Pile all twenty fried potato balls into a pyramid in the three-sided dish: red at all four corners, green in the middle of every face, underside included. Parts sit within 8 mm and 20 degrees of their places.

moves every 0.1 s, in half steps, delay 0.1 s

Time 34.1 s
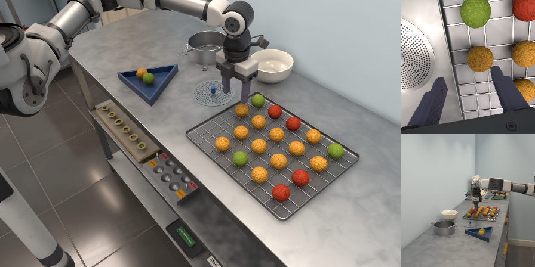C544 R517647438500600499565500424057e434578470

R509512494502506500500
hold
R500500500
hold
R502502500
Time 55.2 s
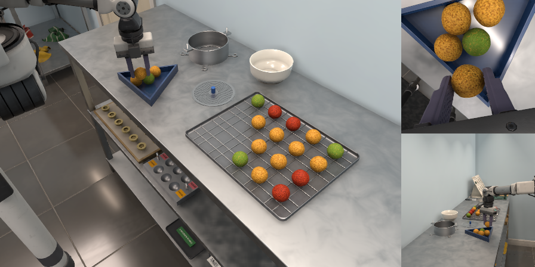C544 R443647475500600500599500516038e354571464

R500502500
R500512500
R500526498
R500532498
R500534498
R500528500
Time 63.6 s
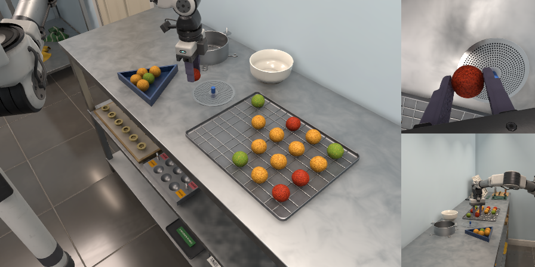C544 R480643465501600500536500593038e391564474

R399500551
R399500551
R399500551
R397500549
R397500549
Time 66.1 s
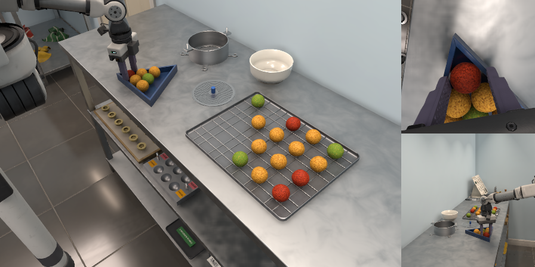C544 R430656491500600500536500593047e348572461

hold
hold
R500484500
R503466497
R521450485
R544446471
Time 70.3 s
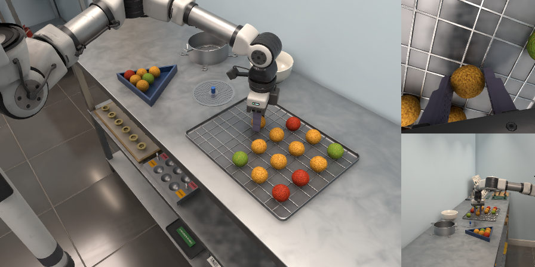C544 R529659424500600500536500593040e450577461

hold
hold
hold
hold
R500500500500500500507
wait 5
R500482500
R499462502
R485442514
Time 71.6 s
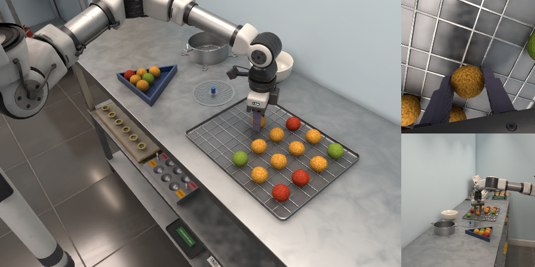C544 R529658424500600500536500593038e450577461

R468432528
R445444546
R428464560
R419484567
R418494569
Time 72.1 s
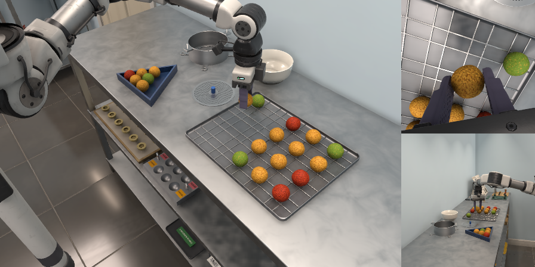C544 R516643435500600500536500593038e431567469

R418498571
R418500571
R418500569
R418500569
R416500571
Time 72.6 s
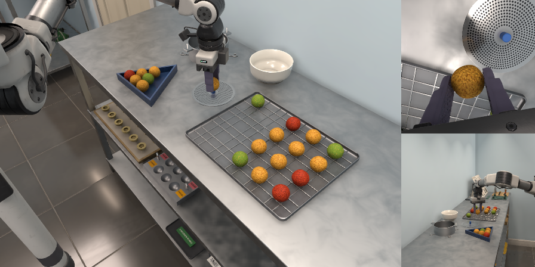C544 R497643452500600500536500593038e410565474

R416500571
R418500569
R418500569
R418502569
R420504569
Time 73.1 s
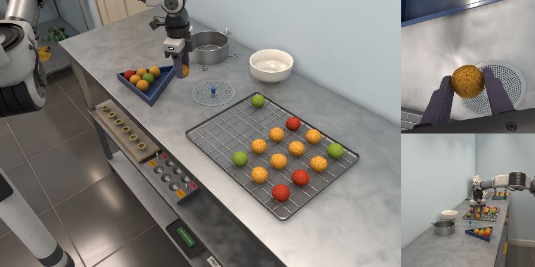C544 R475643470501600500536500593038e385565473

R428508560
R440512549
R461518534500500502500
R478520520
R492514508
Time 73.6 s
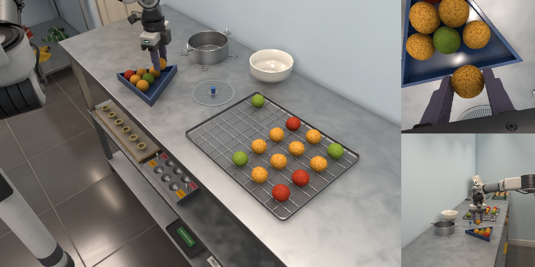C544 R457646485500600500536500593038e370568470

R497504503
hold
hold
R499514496
R496530493500498500500
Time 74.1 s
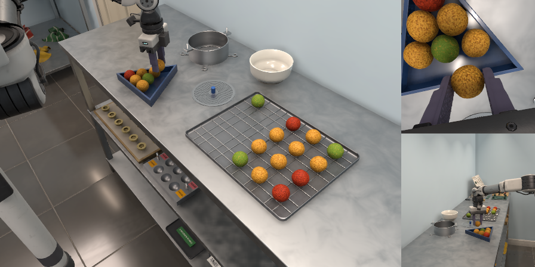C544 R456648486500600500536500593038e369568470

R497542495
R498542499
R500534500
R500524500500500500510
R500512500500500500509
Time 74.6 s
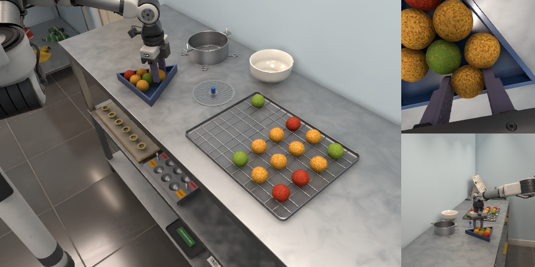C544 R456658485500600500535500594038e370573472

R500504500
hold
hold
hold
R500482500
R503462497
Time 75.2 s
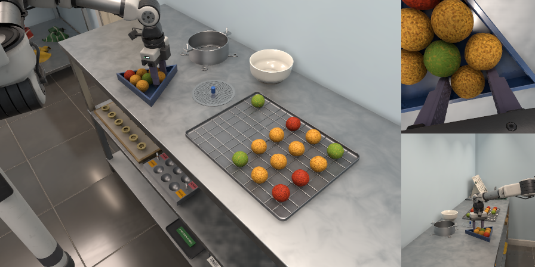C544 R456658485500600500535500594047e370573472

R516446482502500500500
R533444459
R553458438504500499500
R566478425505500497510
R571490419505500497500
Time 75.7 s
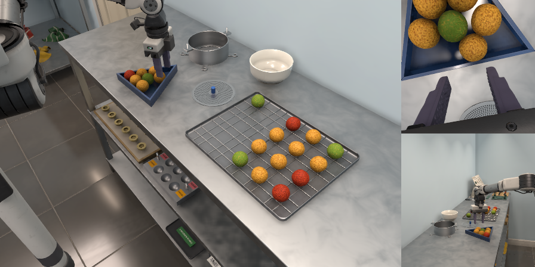C544 R462647477500600502535498594047e374566471

R571496417503500497500
R572498415504500499500e581506513
R572500415506500499500e586524514
R573500417505500497500
R571498417503500497500
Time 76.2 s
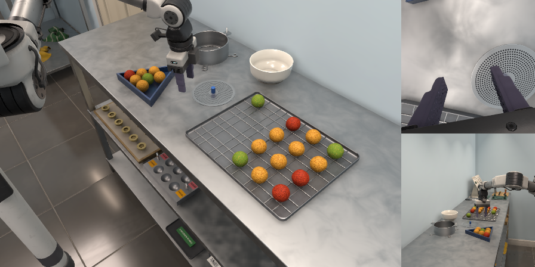C544 R483645453502600507535492593057e400567475

R571496417503500497500
R570498415505500497500
R570498415505500497500
R571498417505500497500
R571498417
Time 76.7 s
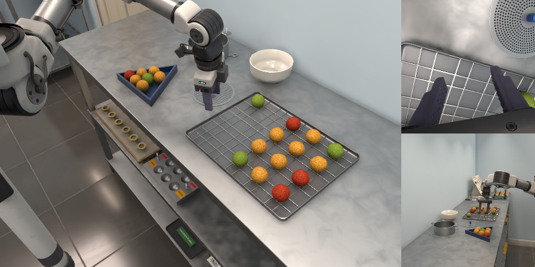C544 R502645430504599512535487593057e427565469

R571498417503500497500
R571500417505500497500
R569502418506500499500
R560506426504500499500
R551512438503500497500
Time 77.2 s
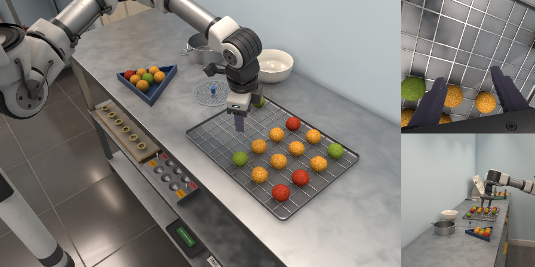C544 R520645408505598516534483592057e453567456

R536518461
R519518477501500498500
R508512492
hold
R500500500
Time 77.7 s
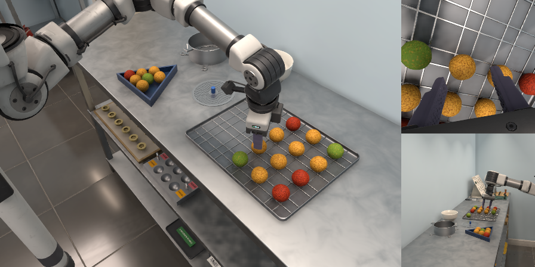C544 R527649401507598518534480592057e459569451

hold
hold
hold
R498512500
R496526499
R498536499
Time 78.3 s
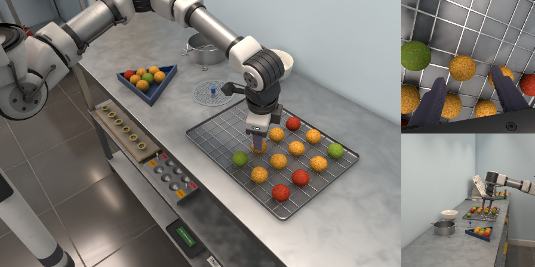C544 R526651400507598518534481592057e459570451

R500540500500502500483
R500534500
R500524500
hold
hold
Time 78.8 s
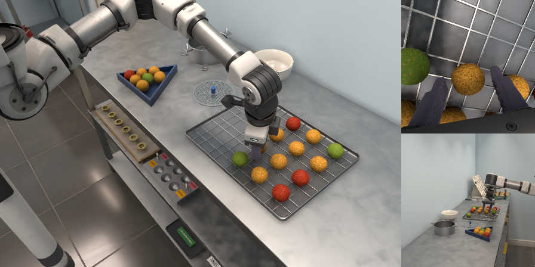C544 R526658400507598518535481592048e461574451

R500500500
R500500500500500500493
hold
hold
hold
hold
R500500500500500500507
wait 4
R500482500
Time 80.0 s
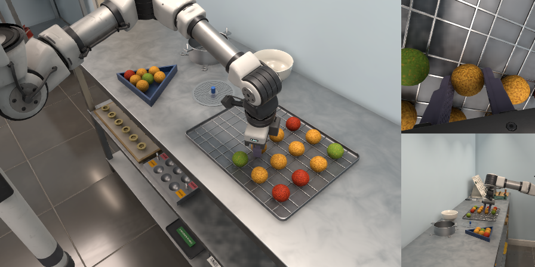C544 R526659400507598518535481592038e461574451

R497462503
R485442514502498500500
R472434529504498499500
R452444548506500499500
R435464565508500498500e428484550
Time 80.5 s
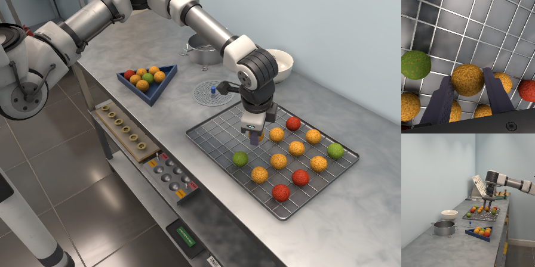C544 R522646405508598520534479592038e452565455

R427484573508500498500e418508561
R426494577508500498500e414504553
R426498577508500498500
R425500575508500498500
R424500576508500500500e404506537
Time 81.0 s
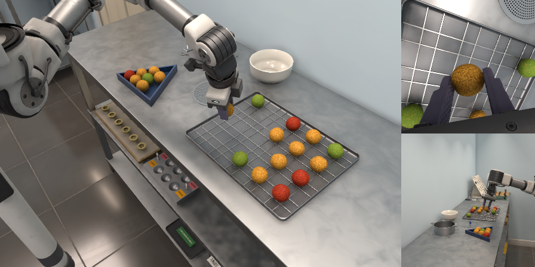C544 R503642425511596527533471590038e428564468

R424500576508500500500e398526539
R424500578506500499500
R426500577508498498500
R424500576508498498500
R425500575508500498500
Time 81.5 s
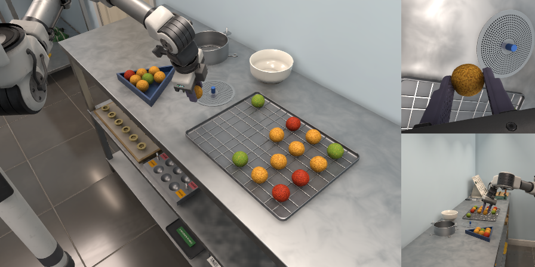C544 R483642445513594533532465588038e399566474

R424498578508500498500
R424498576508500498500
R425500575508500498500
R427504575508500498500
R433510565506500499500
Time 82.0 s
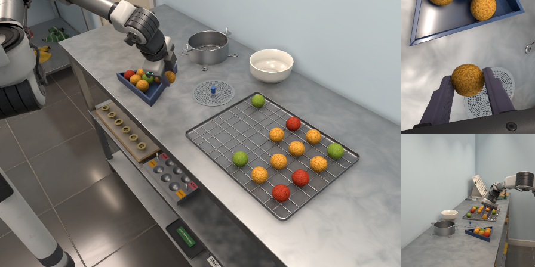C544 R463642465515591539532458585038e368564469

R445514554506500499500
R463518536
R480518519
R494512508502498500500
hold
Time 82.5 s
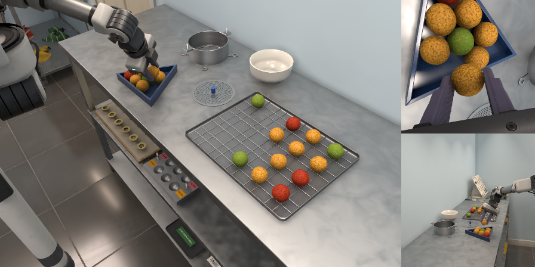C544 R453646476516589542532455584038e358566465

R500500500500500500500
hold
hold
R500514502
R503528503
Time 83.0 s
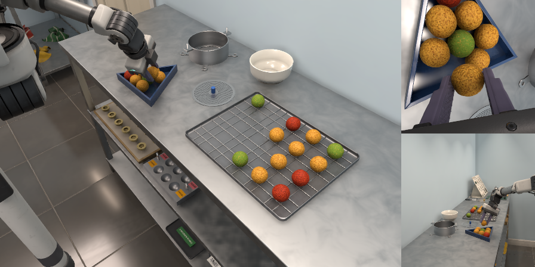C544 R452647476516589543531455584038e358567465

R502534501
R500532500
R500528500
R500520500500500500512
R500512498
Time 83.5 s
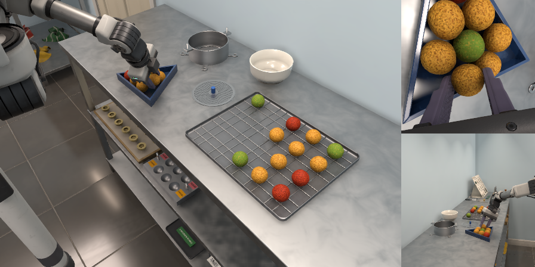C544 R453655476516589543531455584038e359572467

hold
hold
hold
R500500502
hold
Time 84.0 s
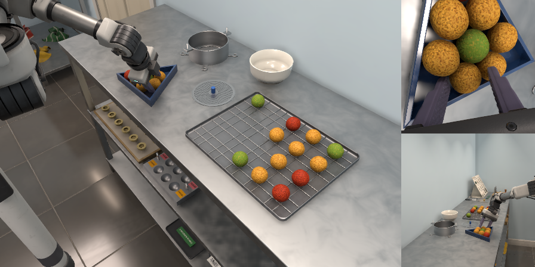C544 R453656476516589542531455584050e360573467

hold
hold
R498482492
R498464484500502500500
R509446469499508502500
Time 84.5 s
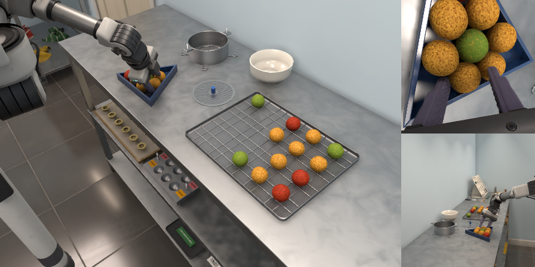C544 R452653475516589542531455583050e359570466

R527438457495516505500
R559454447492522508500
R585478445492526510507
R600494447492528510500
R603500451490528511500
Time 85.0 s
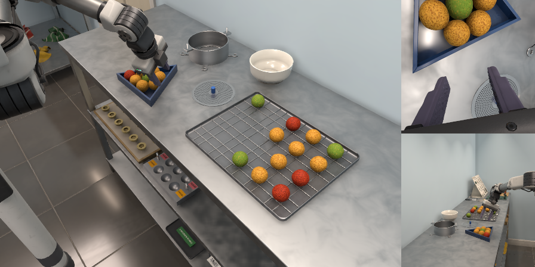C544 R466643463517592535549461578050e377564471

R603502449490528511500
R603502449492528510500
R603502449492528510500
R603502449490528511500
R601502449490528511500
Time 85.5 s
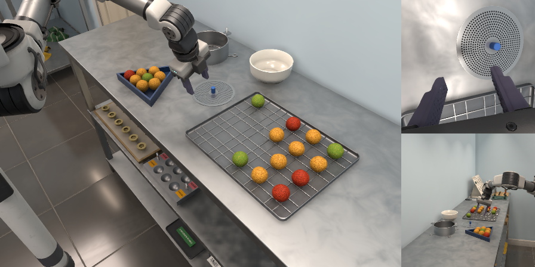C544 R491643451515596524569472567057e402566474

R601500451492528508500
R601500451492530508500
R601502449492530510500
R601502449492528510500
R601502449492528508500
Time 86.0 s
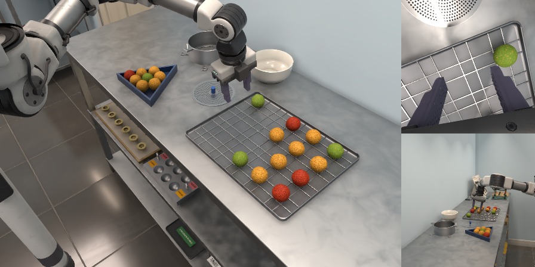C544 R521643436509599511588486545057e438573467

R601502451492528508500
R599504452492528510500
R590510456492524508500
R576516463493520506500
R552520477497516505500
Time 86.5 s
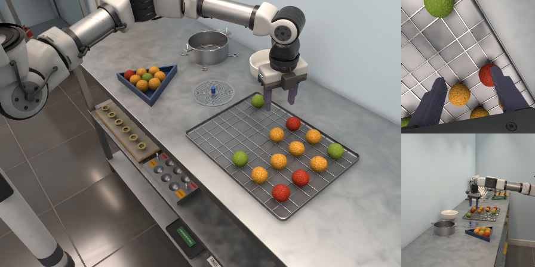C544 R545645424502600502597497525057e458579454

R528520487499510502500
R511512495
R504504499500502500500
hold
hold
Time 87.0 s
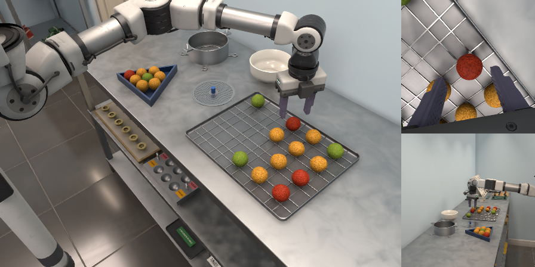C544 R552648420500600500599500516057e466583447

R502512501
R504526501
R504538499
R502540500500500498483
R500534500
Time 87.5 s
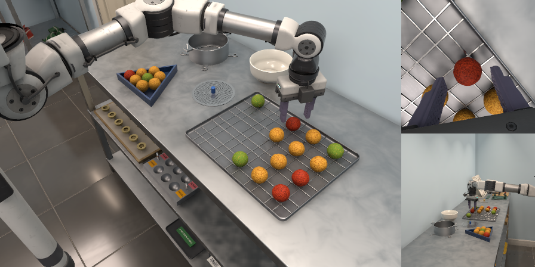C544 R553654420500600500599500516057e467587447

R498524500500500500500
R500512500
hold
hold
R500502500500500500496
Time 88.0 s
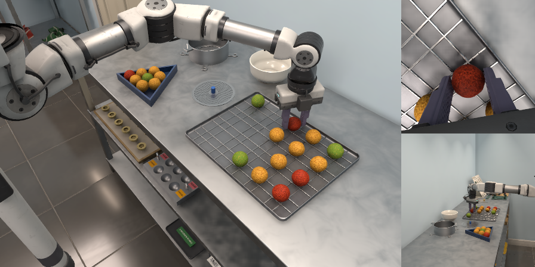C544 R553659420500600500599500516040e467588447

hold
R500500500500500500495
hold
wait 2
R500480498
R496460501
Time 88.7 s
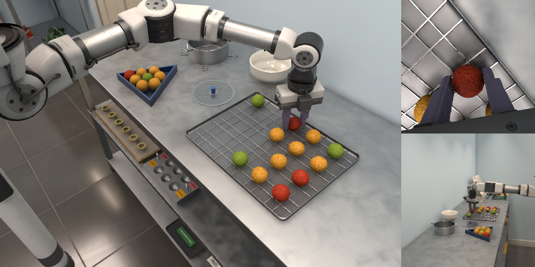C544 R553659420500600500599500516038e467588447

R478440509
R454430521
R427444532
R409468540
R400486546
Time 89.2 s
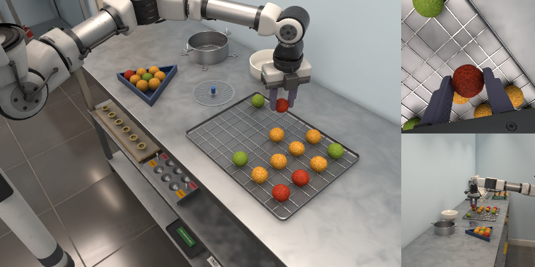C544 R539643426501600500599499516038e454578458

R396496547
R394500546e400496557
R394500546
R396500545
R396502547
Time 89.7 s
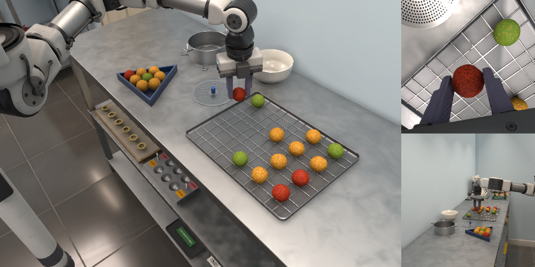C544 R511643439501600500599499516038e427576472

R396502547
R396500545
R396500545
R394500548
R394500548
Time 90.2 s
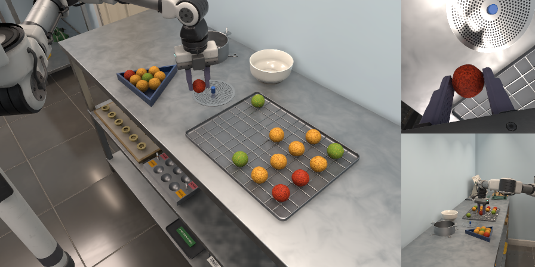C544 R483643451501600500599499516038e396574477

R396500545
R396500545
R398502545
R407508541
R422514533
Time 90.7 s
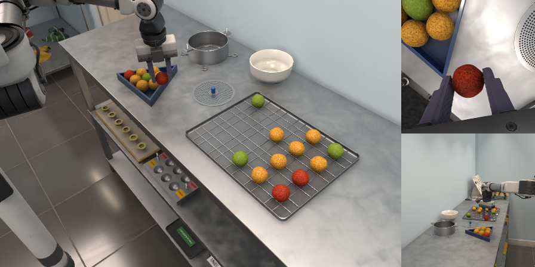C544 R456643463501600500599499516038e366574471

R448520523
R470522513
R489514507
hold
hold
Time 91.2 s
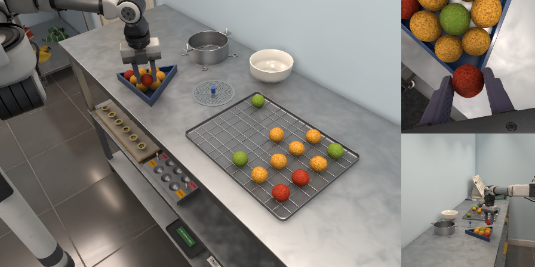C544 R449647466501600500599499516038e358576468

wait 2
R500514498
R500526498
R500532498
R500532500
R500528500
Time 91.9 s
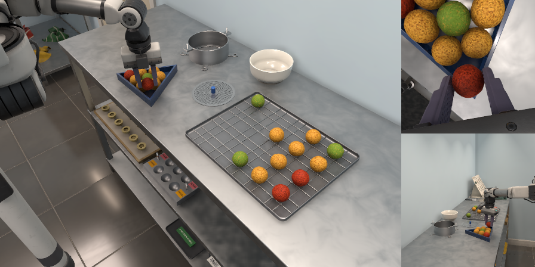C544 R448652466500600500599500516038e359579468

R500522500500500500510
R500512500
hold
hold
hold
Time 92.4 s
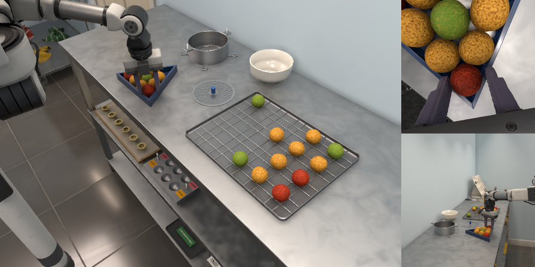C544 R449656466501600500599499516047e359581469

hold
hold
R500486500
R501466498
R518450479500506500500
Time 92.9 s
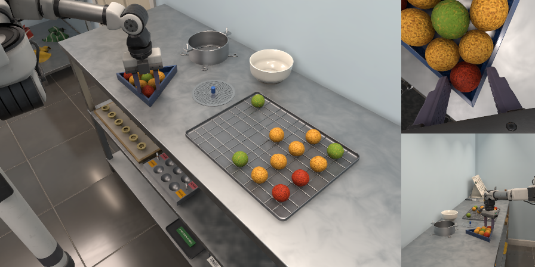C544 R449654466500600500599500516048e359580469

R535446459500512500500e538480512
R555462438500518500500
R566480423500522500500
R571494417500524500500
R571498417500524500509
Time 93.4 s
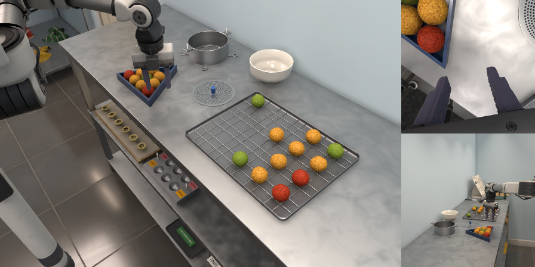C544 R463644449500600500600500500048e376575474

R570500415498524500500
R570500415498524500500
R571500417500524500500
R571500417500524498500
R571500417500524498500
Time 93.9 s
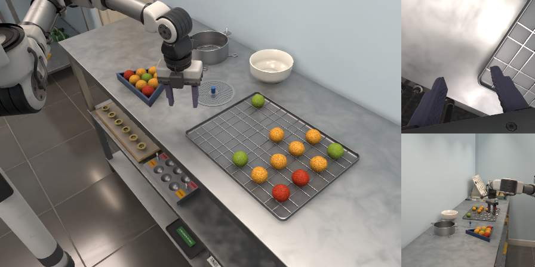C544 R480644429500600500598501479057e400574477

R571500417500524500500
R571500417500524500500
R570500415500524498500
R570500415500524498500
R571500417500524498500
